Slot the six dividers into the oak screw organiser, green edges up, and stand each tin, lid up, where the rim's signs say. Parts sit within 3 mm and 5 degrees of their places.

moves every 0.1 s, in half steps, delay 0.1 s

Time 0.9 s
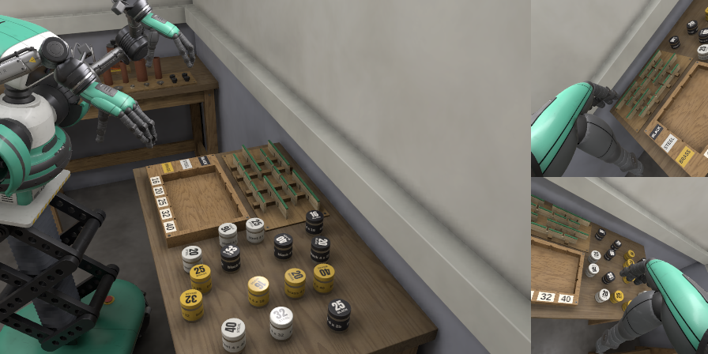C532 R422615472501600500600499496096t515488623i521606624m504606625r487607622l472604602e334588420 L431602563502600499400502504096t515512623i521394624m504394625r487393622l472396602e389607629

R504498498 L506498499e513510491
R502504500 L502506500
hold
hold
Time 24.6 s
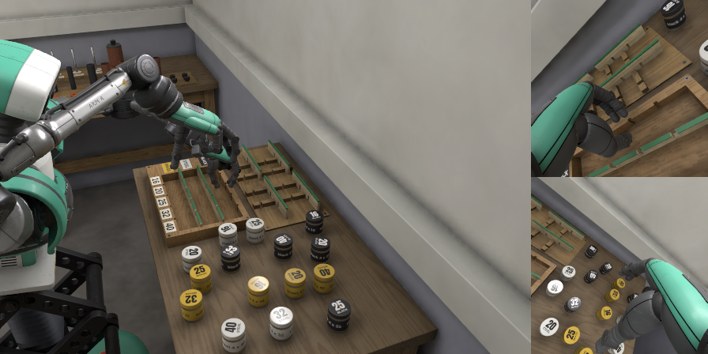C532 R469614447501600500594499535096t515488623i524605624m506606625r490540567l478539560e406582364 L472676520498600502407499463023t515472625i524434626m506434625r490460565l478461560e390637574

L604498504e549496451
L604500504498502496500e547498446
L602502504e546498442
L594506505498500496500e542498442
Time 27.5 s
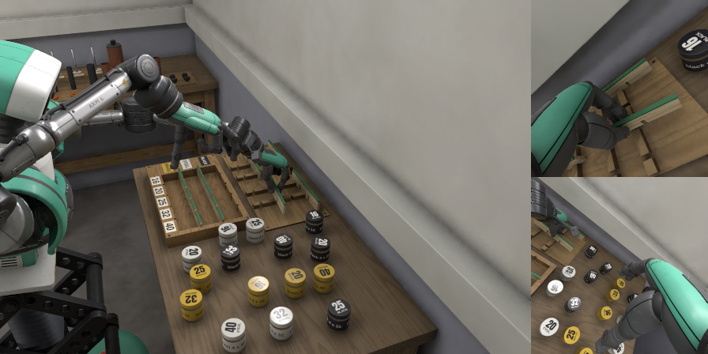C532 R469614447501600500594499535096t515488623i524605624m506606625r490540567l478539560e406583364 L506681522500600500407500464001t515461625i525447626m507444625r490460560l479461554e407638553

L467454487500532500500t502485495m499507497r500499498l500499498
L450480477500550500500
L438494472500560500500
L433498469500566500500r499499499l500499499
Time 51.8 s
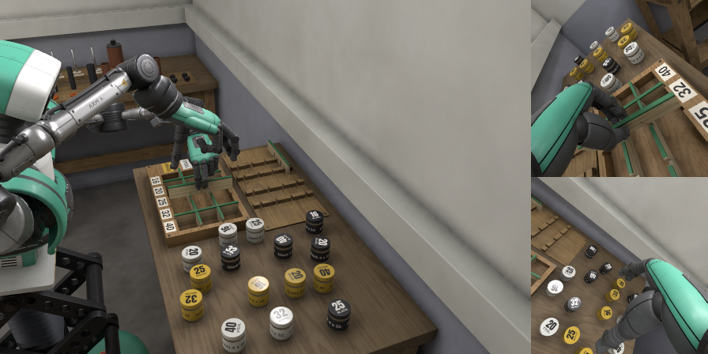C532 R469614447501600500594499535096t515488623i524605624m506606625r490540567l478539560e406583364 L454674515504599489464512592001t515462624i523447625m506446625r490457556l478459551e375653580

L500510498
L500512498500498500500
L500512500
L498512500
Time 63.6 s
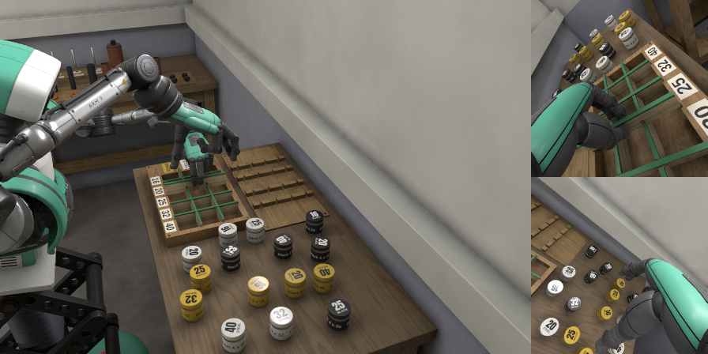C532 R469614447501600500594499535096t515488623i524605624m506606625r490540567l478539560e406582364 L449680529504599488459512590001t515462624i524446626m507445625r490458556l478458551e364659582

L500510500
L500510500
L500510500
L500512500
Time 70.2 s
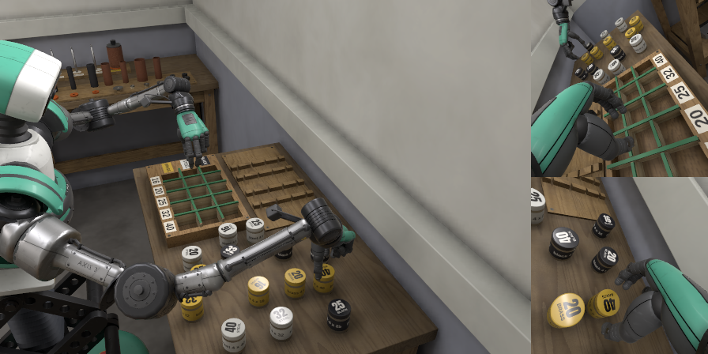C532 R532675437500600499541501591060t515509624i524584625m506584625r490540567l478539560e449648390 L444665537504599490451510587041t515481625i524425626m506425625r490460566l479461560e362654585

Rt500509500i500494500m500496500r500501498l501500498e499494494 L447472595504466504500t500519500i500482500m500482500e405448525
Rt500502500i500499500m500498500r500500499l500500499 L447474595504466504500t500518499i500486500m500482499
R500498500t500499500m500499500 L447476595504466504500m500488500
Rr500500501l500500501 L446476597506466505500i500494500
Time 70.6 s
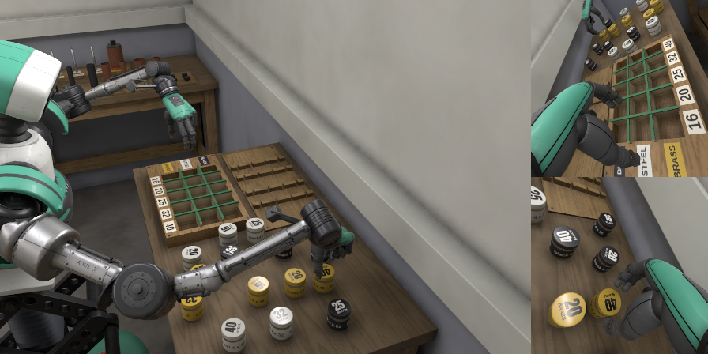C532 R532675437500600499541501591052t515515624i524581625m506582625r490540565l479539559e448648390 L434659557504600494431507572086t515504625i524403626m506403625r490460566l479461560e343644590

L446476597506468505500t500502500
L447476595504468504500
L447476593504468504500
L449476589504470504500
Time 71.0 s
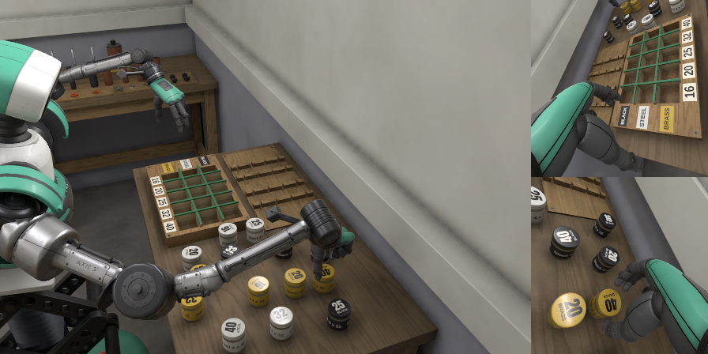C532 R532675437500600499541500591056t515511624i524582625m506582625r490540566l479539560e448648390 L423654577502600497416503555093t515507624i524399626m507399625r490460566l479461560e324628589

L459482574504474504500
L471488553504482502500
L485494529502490502500
hold
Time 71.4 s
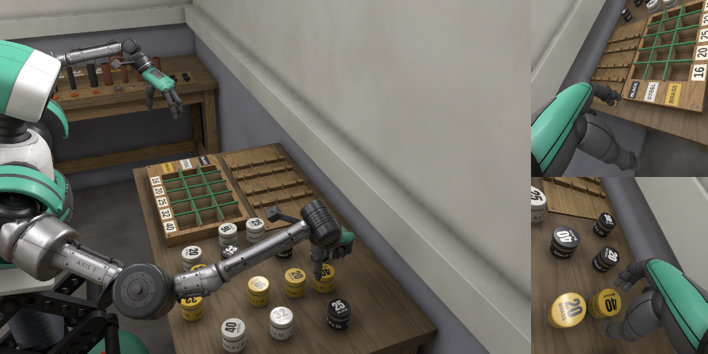C532 R532675437500600499541500591056t515511624i524582625m506582625r490540566l479539560e448648390 L415651591500600500409501541093t515507624i524399626m507399625r490460566l479461560e314617584

hold
L500500500
R500502500
R503514506502500500500
R505526511t500503500i500497500m500497500
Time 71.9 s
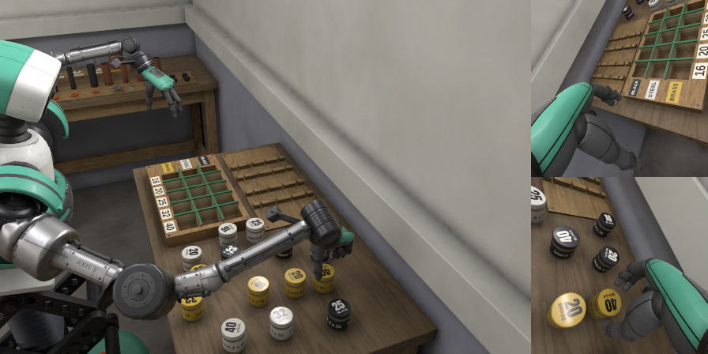C532 R532675437500600499541500591056t515511624i524582625m506582625r490540566l479539560e448648390 L415651591500600500408500540093t515507624i524399626m507399625r490460566l479461560e314616584

R503532508t500506500i500495500m500495500
R502530502i500495500
R500518500t500505500i500495500m500495500
Rt500504500i500495500m500495500
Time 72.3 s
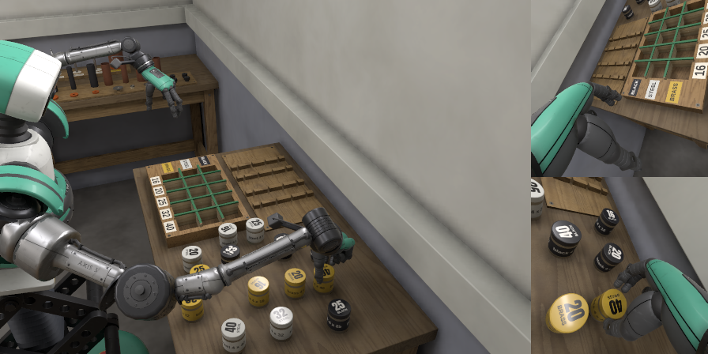C532 R533681438500600500541500591048t515515624i524578625m506578625r490540566l479539560e448650391 L415651591500600500408500540093t515507624i524399626m507399625r490460566l479461560e314616584

Rt500504500i500495500m500495500
Rt500499500i500501500m500495500
Rt500504500i500498500m500498500
R500500498t501512498i499495499m500496498r500500498l500500498
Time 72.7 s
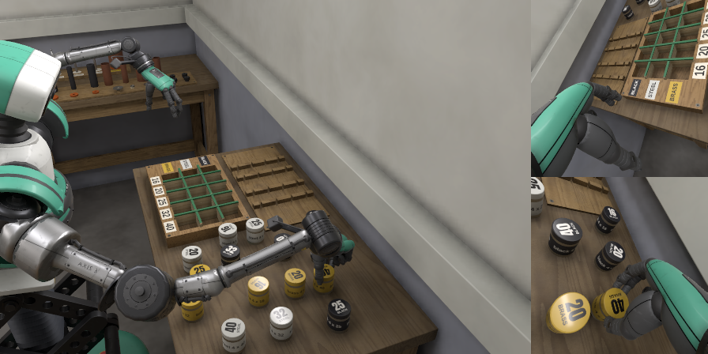C532 R533682439500600500541500591043t515517625i524575625m506574626r490540566l479539560e448650391 L415651591500600500408500540093t515507624i524399626m507399625r490460566l479461560e314616584

R500496498t501521496i499491498m500493497r500500497l501500497
R500482500t501521495i499491498m500491497
R498460502t501521495i499489498m500490497r500500497l501501497
R494434503r500500497 L498498500
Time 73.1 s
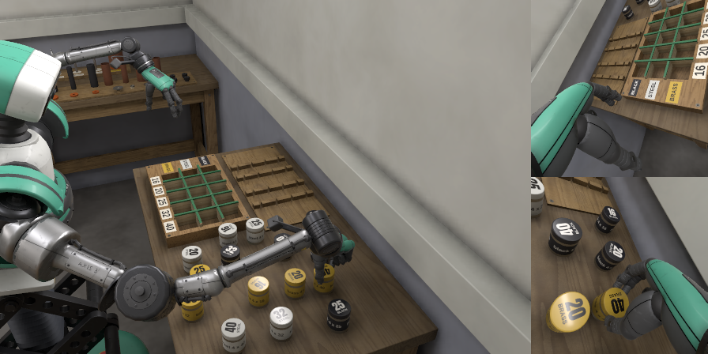C532 R533681438500600500541500591040t515519624i524574625m506574625r490540564l479539557e448650391 L415651591500600500408500540093t515507624i524399626m507399625r490460566l479461560e314616584

R483418508l501500498
R455422526r500500497l500500498
R425442543
R404470555t502520496r500501497l500500498
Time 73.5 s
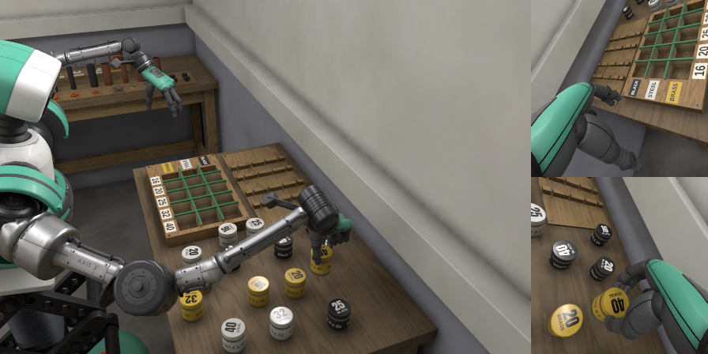C532 R529667441500600500541500591040t515519624i524574625m506574625r490540561l479540555e449647389 L415651591500600500408500540093t515507624i524399626m507399625r490460566l479461560e314616584

R398488556
R396498558r500501498l500501498e476518461
R396500558
R396500558
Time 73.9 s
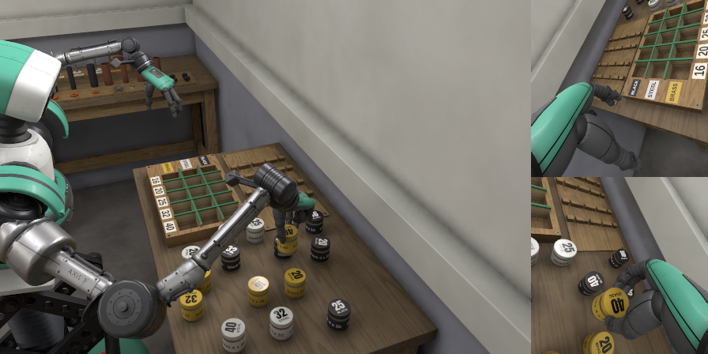C532 R510663452501600500541500591040t515519624i524574625m506573625r490541558l479540553e444651381 L415651591500600499408500540093t515507624i524399626m507399625r490460566l479461560e314616584

R396500558r500501499l500501499
R396500560
R396500560
R398498558r499501499
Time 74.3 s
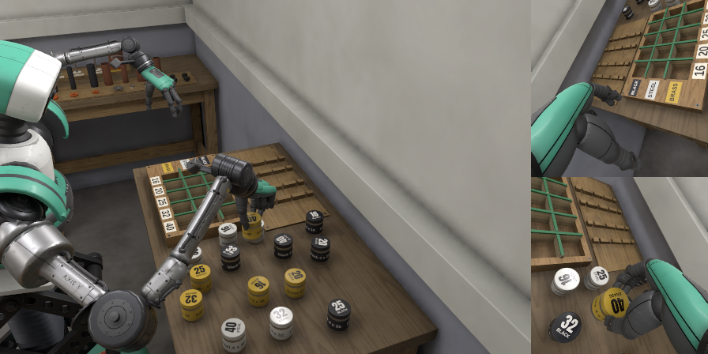C532 R489663464501600500541500591040t515519624i524574625m506573625r490542557l478541551e441653378 L415651591500600500408500540093t515507624i524399626m507399625r490460566l479461560e314616584

R398498556
R398500558
R400500557
R404502555
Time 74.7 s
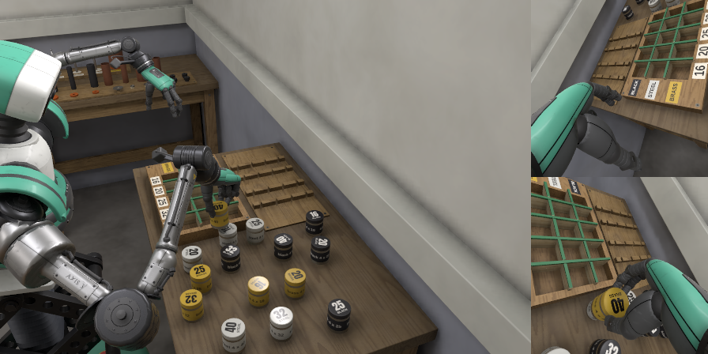C532 R468663476501600500541500591040t515519624i524574625m506573625r490542556l478542551e442655381 L415651591500600500408500540093t515507624i524399626m507399625r490460566l479461560e314616584

R411506550
R430508539
R449508529
R472502515
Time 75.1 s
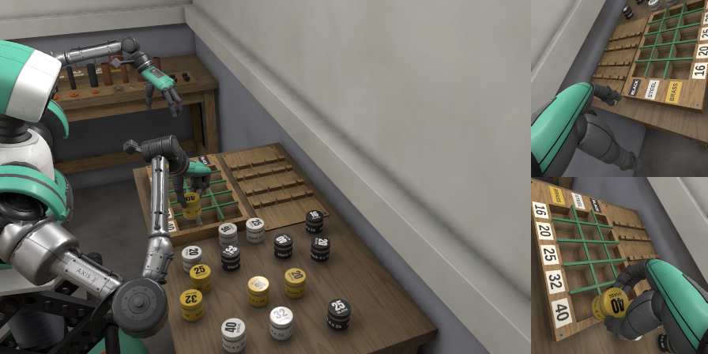C532 R450664486501600500541500591040t515519624i524574625m506573625r490542556l478542551e445658390 L415651591500600500408500540093t515507624i524399626m507399625r490460566l479461560e314616584

R489500505
hold
hold
hold
R502508500
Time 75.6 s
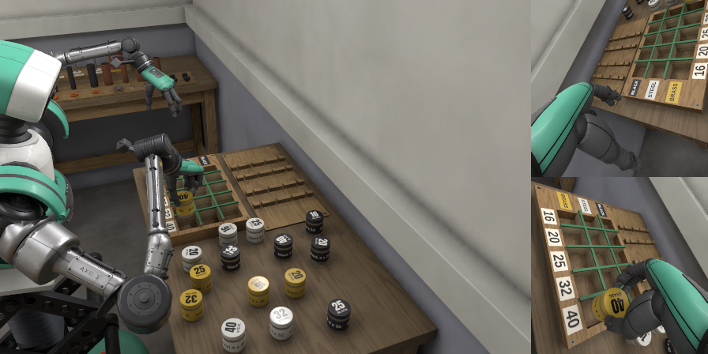C532 R447665488500600500541500591040t515519624i524574625m506573625r490542556l478542551e446659392 L415651591500600500408500540093t515507624i524399626m507399625r490460566l479461560e314616584

R504520500
R504534500
R502542500
R500546500
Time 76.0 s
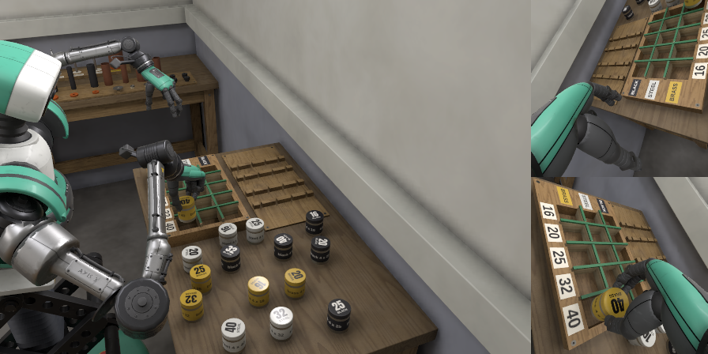C532 R448670488500600500541500591040t515519624i524574625m506573625r490542556l478542551e444660391 L415651591500600500408500540093t515507624i524399626m507399625r490460566l479461560e314616584

R498544498
R498536498
R498526500t501515497i499492499m500492498r500501500
R500516500t500505500i500497500m500497500r500501500
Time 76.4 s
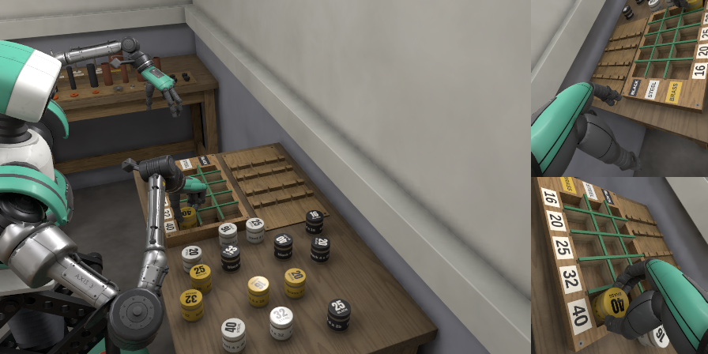C532 R448679488500600500541500591040t515519624i524574625m506573625r490542556l478542551e441664388 L415651591500600500408500540093t515507624i524399626m507399625r490460566l479461560e314616584

R500506500t500499500i500501500m500501500r500499500
R500502500t500499500i500501500m500501500r500499500
Rt500499500i500502500m500502500
Rt500498500i500503500m500502500
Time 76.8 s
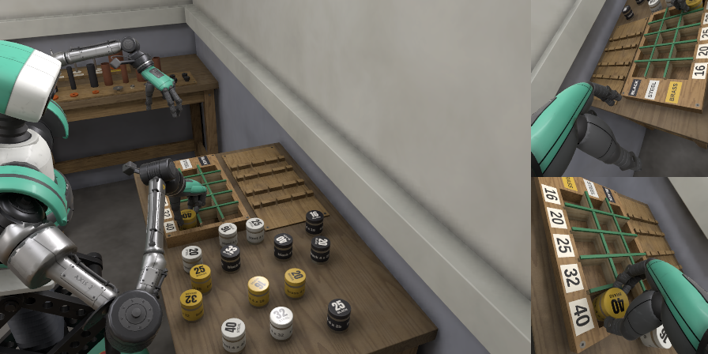C532 R448680488500600500541500591044t515517625i524576625m506575625r490542556l478542551e441664387 L415651591500600500408500540093t515507624i524399626m507399625r490460566l479461560e314616584

Rt500495500i500506500m500506500r500500501l500499501
Rt500494500i500506500m500507500r500498503l501498503
Rr500499506l501498505
Rt500498500
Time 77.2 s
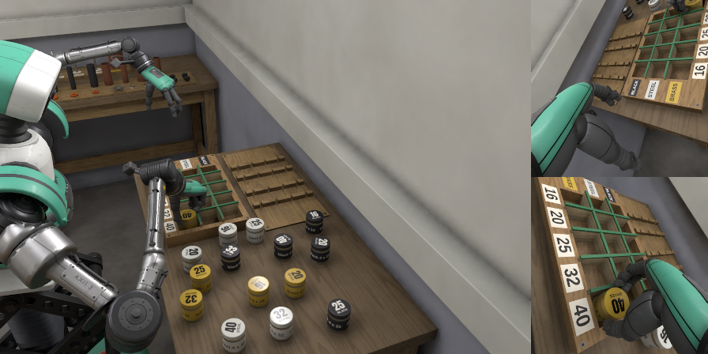C532 R448680488500600500541500591054t515512625i524581625m506581625r490541558l478540553e441664387 L415651591500600500408500540093t515507624i524399626m507399625r490460566l479461560e314616584

R500494500r500500503
R500474498r500500502l500500502
R501458490r500500502e510476499
R510456459r500500502l500500502
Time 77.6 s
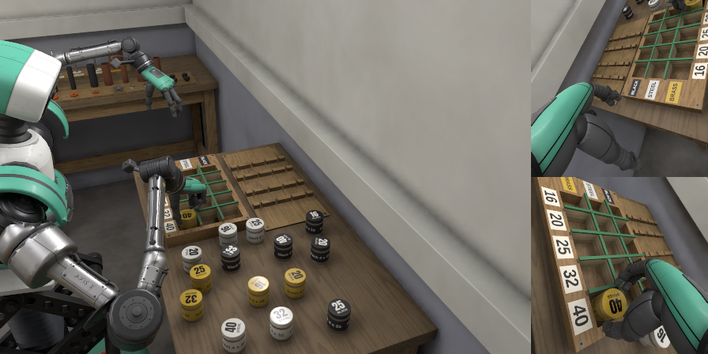C532 R448677488500600500541500591057t515511625i524582625m506583625r490540563l478539557e441664388 L415651591500600500408500540093t515507624i524399626m507399625r490460566l479461560e314616584

R518468423r500500502
R526482400r500500502l501500502
R529494392r500500502
R529500390500498502500
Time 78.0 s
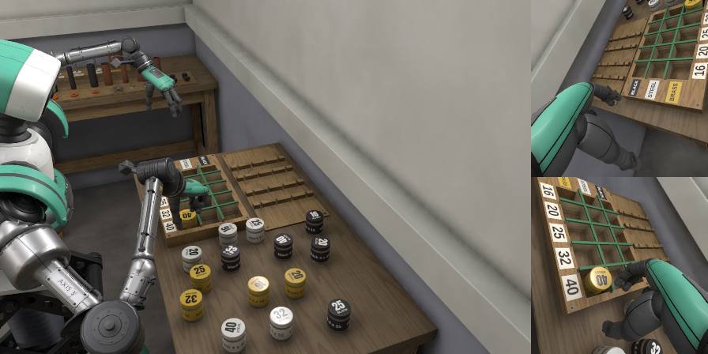C532 R452672473501600500541499591057t515511625i524582625m506583625r490540565l479539559e437657375 L415651591500600499408500540093t515507624i524399626m507399625r490460566l479461560e314616584

R525502390
R520500393
R518500397
R516500395e390330457
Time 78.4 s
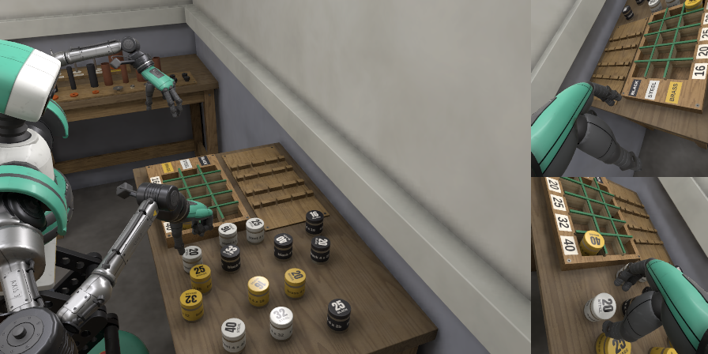C532 R456672451500600501540499592057t515511625i524582625m506583625r490540566l479539560e419638352 L415651591500600499408500540093t515507624i524399626m507399625r490460566l479461560e314616584

R517500391
R515502389500502500500
R512510395
R510514415
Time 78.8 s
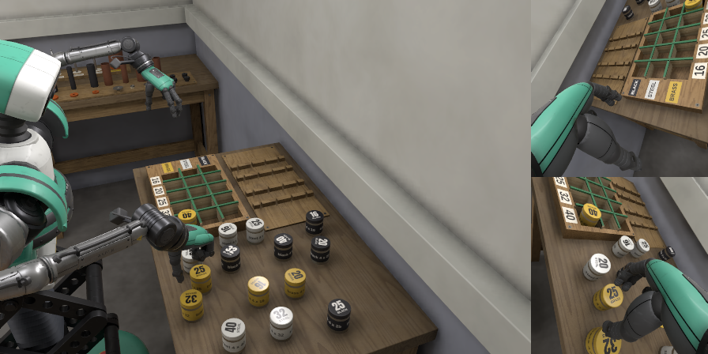C532 R459672429500600500540500592057t515511625i524582625m506583625r490540566l479539560e397609346 L415651591500600499408500540093t515507624i524399626m507399625r490460566l479461560e314616584

R508514438
R503508466
hold
R500500498
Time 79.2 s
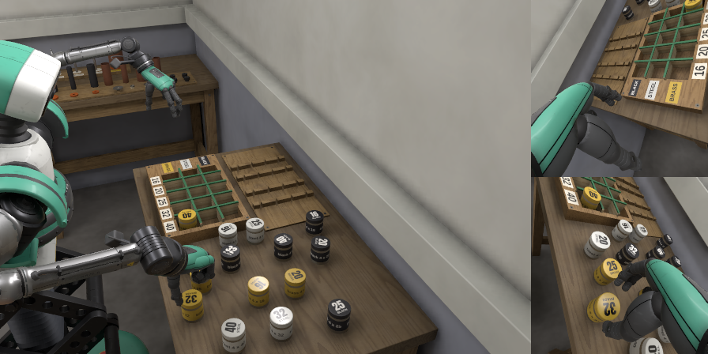C532 R460675418500600501540500592057t515511625i524582625m506583625r490540566l479539560e388606346 L415651591500600500408500540093t515507624i524399626m507399625r490460566l479461560e314616584

R500500500
R500502500
R502514500
R504530502t500502500i500498500m500498500
R502536502t500505500i500495500m500495500
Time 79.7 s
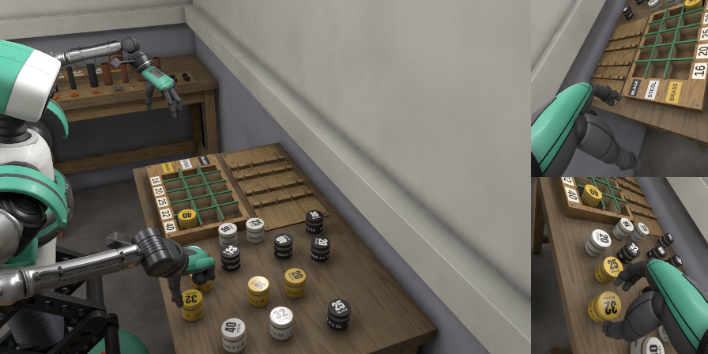C532 R460677418500600500540500592057t515511625i524582625m506583625r490540566l479539560e389607346 L415651591500600500408500540093t515507624i524399626m507399625r490460566l479461560e314616584

R500532500
R500518500t500505500i500495500m500495500
R500506500t500504500i500495500m500495500
Rt500504500i500495500m500495500
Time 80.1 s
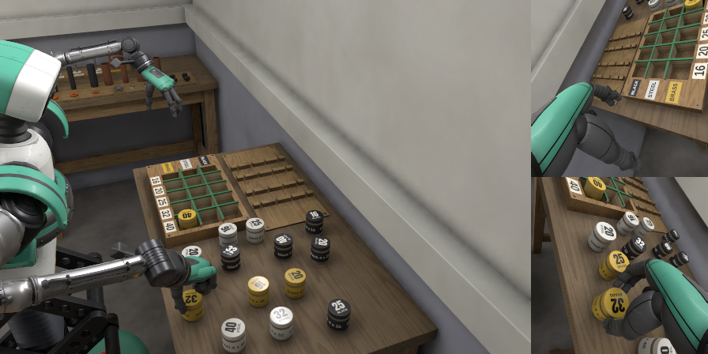C532 R460682418500600500540500592046t515516625i524577625m506577625r490540566l479539560e391608346 L415651591500600500408500540093t515507624i524399626m507399625r490460566l479461560e314616584

Rt500504500i500495500m500495500
Rt500501500i499499500m500499500
Rt501508499i499497499m500497499r500500499l500500499
Rt501516497i499493499m500494498r500500497l500500497
R500484500t502521495i499490498m500491497
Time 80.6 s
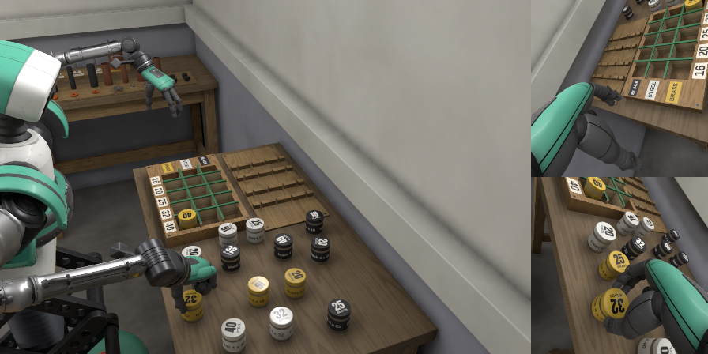C532 R460682418500600500540500592042t515517625i524574626m506574626r490540566l479539559e391608346 L415651591500600500408500540093t515507624i524399626m507399625r490460566l479461560e314616584

R500466502r500500497
R497440512t501521496i499488498m500489497r500500497l501501498
R493424525l501501498
R489426553r500500497l501501498
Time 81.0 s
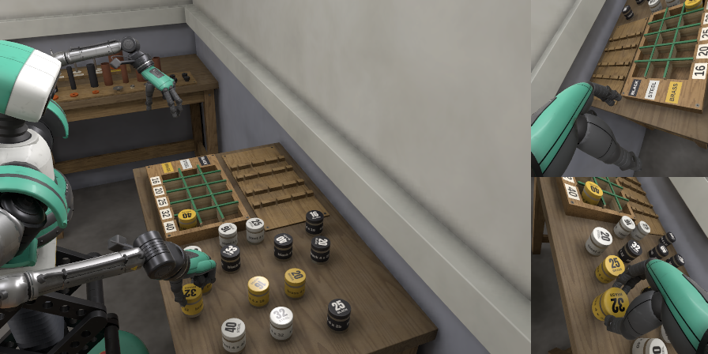C532 R460676419500600500540500592039t515519624i524574626m506574625r490540562l479539556e390607346 L415651591500600500408500540093t515507624i524399626m507399625r490460566l479461560e314616584

R486440581500500498500t501521495r500500497l500500498
R482464601500500500500
R481482609t502521495r500501497l500500498e598556510
R481494595
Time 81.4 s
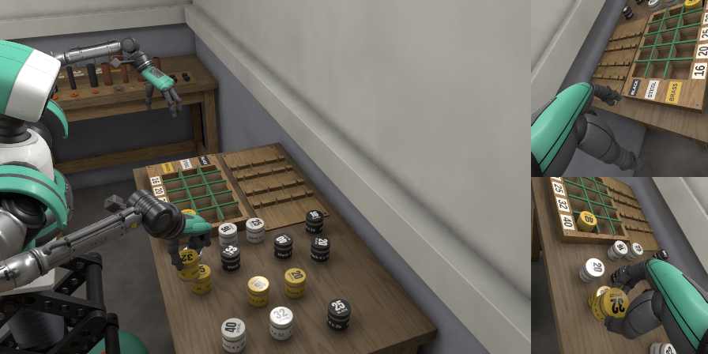C532 R458664433501600499540500592039t514519624i524573626m506573625r490540559l479540554e397609346 L415651591500600500408500540093t515507624i524399626m507399625r490460566l479461560e314616584

R485496575
R488496561r500501499l500501499e592664541
R488496565e590648565
R482496587e597618594
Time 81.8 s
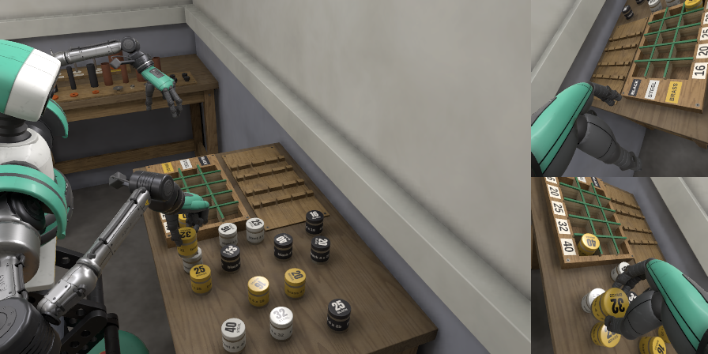C532 R455663450500600500541500591039t515519624i524573626m506573625r490541557l479540552e417635351 L415651591500600500408500540093t515507624i524399626m507399625r490460566l479461560e314616584

R474498606r499501499l500501499
R469498616
R469498614
R469498612e563514619
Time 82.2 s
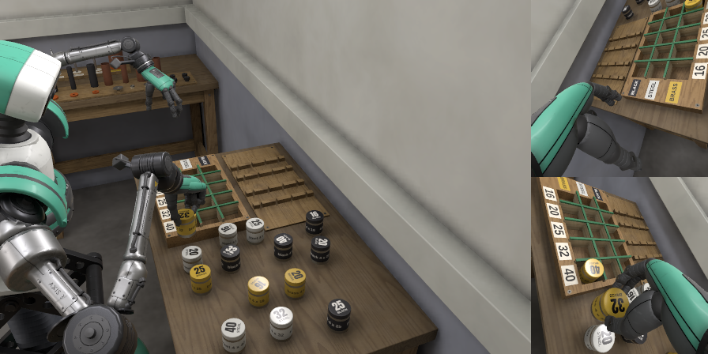C532 R451663469500600500541500591039t515519624i524573626m506573625r490542556l478542551e436654372 L415651591500600500408500540093t515507624i524399626m507399625r490460566l479461560e314616584

R469500608e551502614
R472502602e538500606
R475508590 L500500500
R481508572
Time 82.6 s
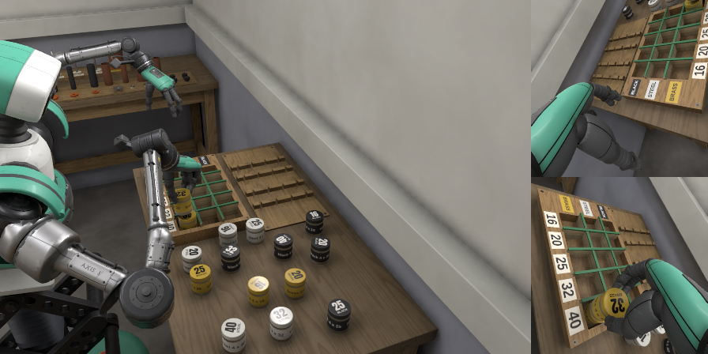C532 R445663491500600499541501591039t515519624i524573626m506573625r490542556l478542551e448656396 L415651591500600500408500540093t515507624i524399626m507399625r490460566l479461560e314616584

R487508549
R494504523
R497500506
R500498498500502500500
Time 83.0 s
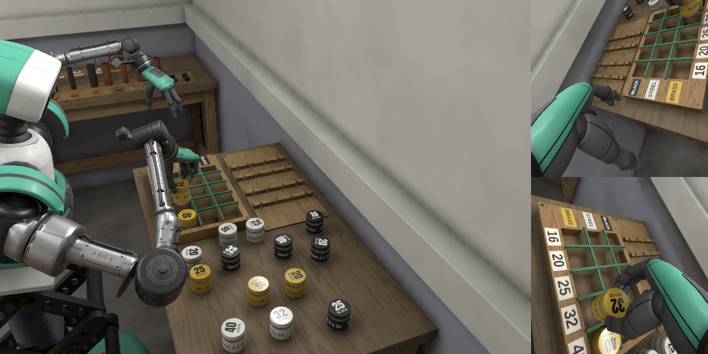C532 R442665503500600499541500591039t515519624i524573626m506573625r490542556l478542551e450657407 L415651591500600500408500540093t515507624i524399626m507399625r490460566l479461560e314616584

hold
hold
R500510500
R500522500
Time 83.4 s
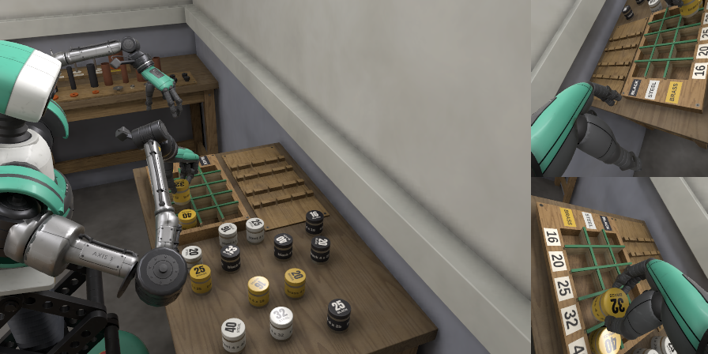C532 R442665502500600499542500591039t515519624i524573626m506573625r490542556l478542551e450657407 L415651591500600500408500540093t515507624i524399626m507399625r490460566l479461560e314616584

R498536500
R498542500
R498546500
R500544500
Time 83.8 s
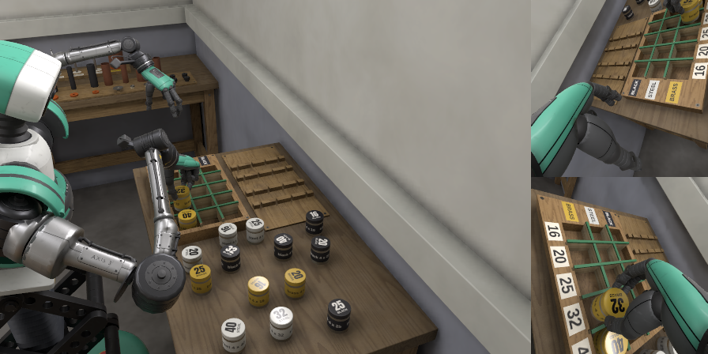C532 R442671502500600499542501591039t515519624i524573626m506573625r490542556l478542551e448660405 L415651591500600500408500540093t515507624i524399626m507399625r490460566l479461560e314616584

R500536498
R500526500t502516497i498491498m500492498
R498514500t501505499i499497499m500497499
R500506500t500499500i500501500m500501500
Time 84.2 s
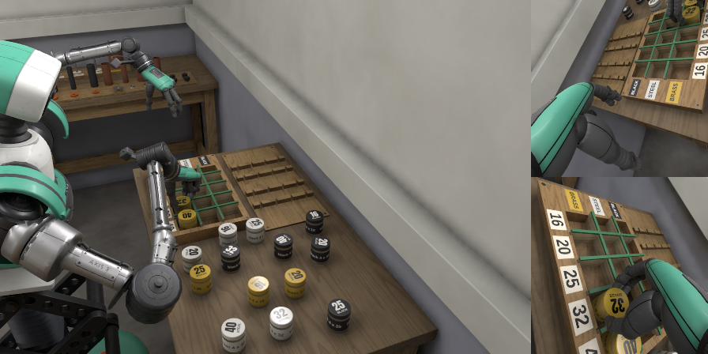C532 R442679502500600499541501591039t515519624i524573626m506573625r490542556l478542551e446663403 L415651591500600500408500540093t515507624i524399626m507399625r490460566l479461560e314616584

Rt500499500
Rt500499500i500502500m500502500
Rt500499500i500503500m500503500
Rt500495500i500506500m500506500r500499501l500499501
